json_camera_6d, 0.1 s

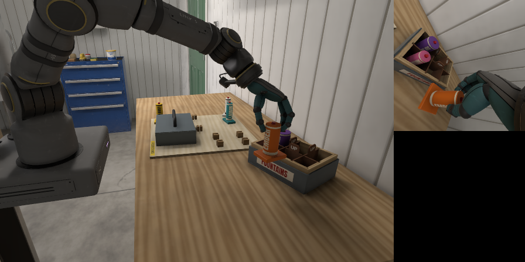R 177 -9 552, 5 100 -4, 100 -4 6, 29, tips 13 17 104, 17 58 105, 3 58 106. Base. Camera 370, -1 -92 -39
{"arm": {"position": [0.177, -0.009, 0.552], "rotation": [-0.057, 0.044, 0.997, 0.997, -0.044, 0.059], "gripper": 0.029, "thumb": [0.013, 0.017, 0.104], "index": [0.017, 0.058, 0.105], "middle": [0.003, 0.058, 0.106]}, "base": [0.000, 0.000, 0.000]}

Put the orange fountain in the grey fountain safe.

{"arm": {"position": [0.229, -0.044, 0.584], "rotation": [-0.099, 0.101, 0.990, 0.990, -0.089, 0.108], "gripper": 0.015, "thumb": [0.013, 0.022, 0.103], "index": [0.018, 0.056, 0.105], "middle": [0.003, 0.056, 0.106]}, "base": [0.000, 0.000, 0.000]}
